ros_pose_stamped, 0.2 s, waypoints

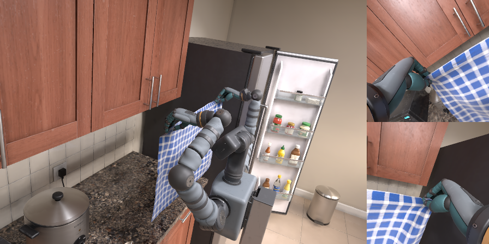R 307 -449 1484, 64 15 -76, 75 -36 56, 0, tips 16 45 123, 23 52 126, 5 47 125, -13 47 121, -27 49 109. L 307 123 1485, 56 3 -83, -82 -3 -56, 0, tips 13 -43 124, 22 -49 125, 5 -51 126, -13 -47 121, -27 -49 109. Camera -118 1004 1886, 37 -86 -35, -89 -43 14
right_pose: {position: {x: 0.3074, y: -0.4486, z: 1.4838}, orientation: {x: 0.760, y: 0.548, z: 0.321, w: 0.134}}
right_gripper: {position: 0.0000}
right_thumb: {thumb_x: 0.0163, thumb_y: 0.0450, thumb_z: 0.1234}
right_index: {index_x: 0.0230, index_y: 0.0519, index_z: 0.1262}
right_middle: {middle_x: 0.0048, middle_y: 0.0465, middle_z: 0.1254}
right_ring: {ring_x: -0.0125, ring_y: 0.0471, ring_z: 0.1212}
right_little: {little_x: -0.0270, little_y: 0.0493, little_z: 0.1095}
left_pose: {position: {x: 0.3074, y: 0.1226, z: 1.4852}, orientation: {x: -0.690, y: 0.660, z: -0.201, w: 0.217}}
left_gripper: {position: 0.0000}
left_thumb: {thumb_x: 0.0128, thumb_y: -0.0432, thumb_z: 0.1238}
left_index: {index_x: 0.0223, index_y: -0.0492, index_z: 0.1254}
left_middle: {middle_x: 0.0052, middle_y: -0.0512, middle_z: 0.1260}
left_ring: {ring_x: -0.0129, ring_y: -0.0468, ring_z: 0.1214}
left_little: {little_x: -0.0272, little_y: -0.0492, little_z: 0.1093}

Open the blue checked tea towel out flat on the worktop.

right_pose: {position: {x: 0.3077, y: -0.4506, z: 1.4651}, orientation: {x: 0.760, y: 0.549, z: 0.320, w: 0.135}}
right_thumb: {thumb_x: 0.0213, thumb_y: 0.0812, thumb_z: 0.1008}
right_index: {index_x: 0.0178, index_y: 0.0265, index_z: 0.1137}
right_middle: {middle_x: 0.0057, middle_y: 0.0349, middle_z: 0.1191}
right_ring: {ring_x: -0.0125, ring_y: 0.0478, ring_z: 0.1211}
right_little: {little_x: -0.0279, little_y: 0.0499, little_z: 0.1094}
left_pose: {position: {x: 0.3078, y: 0.1247, z: 1.4650}, orientation: {x: -0.695, y: 0.657, z: -0.202, w: 0.211}}
left_thumb: {thumb_x: 0.0206, thumb_y: -0.0816, thumb_z: 0.1008}
left_index: {index_x: 0.0177, index_y: -0.0258, index_z: 0.1128}
left_middle: {middle_x: 0.0049, middle_y: -0.0371, middle_z: 0.1184}
left_ring: {ring_x: -0.0129, ring_y: -0.0471, ring_z: 0.1217}
left_little: {little_x: -0.0275, little_y: -0.0494, little_z: 0.1093}
